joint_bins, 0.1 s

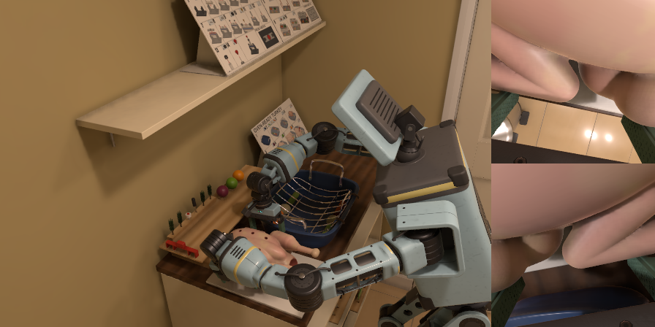R joints 124 0 -114 62 -60 74 -21, 549 29 89, -13 8 -99, 96 -25 -15, 110. L joints 99 35 -73 63 -85 95 -71, 588 259 61, -21 -27 -94, -97 16 16, 110. Torso joints 430. Base. Camera 190 1228 1097, 29 -82 -49, -95 -30 -7

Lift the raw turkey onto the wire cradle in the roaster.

129 128 129 127 129 130 128 255 129 128 128 127 128 130 128 254 128 128 128 128
